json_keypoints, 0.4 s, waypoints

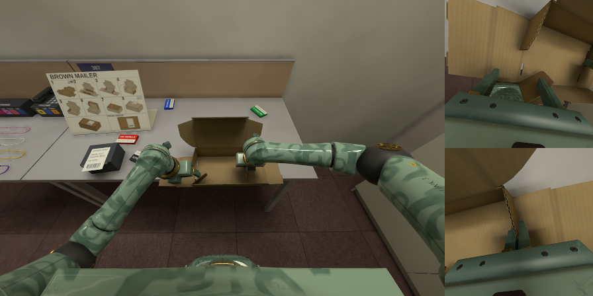R 507 -109 767, 34 0 -94, 1 -100 0, 2. L 432 138 805, 26 -24 -93, -1 -97 25, 80. Base. Head 0 52. Camera 149 0 1343, 62 0 -78, 0 -100 0
{"right": {"points": [466.0, -109.5, 880.2, 506.5, -98.0, 767.3, 506.7, -120.0, 767.3]}, "left": {"points": [401.0, 167.4, 916.9, 431.6, 89.8, 817.2, 432.8, 186.5, 792.4]}, "base": [0.0, 0.0, 0.000], "head": [-0.001, 0.901]}

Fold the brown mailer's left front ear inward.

{"right": {"points": [466.8, -110.2, 868.9, 505.6, -100.1, 755.4, 505.6, -120.1, 755.4]}, "left": {"points": [400.3, 182.5, 926.7, 431.9, 104.8, 827.4, 432.4, 201.5, 802.2]}, "base": [0.0, -0.1, -0.001]}
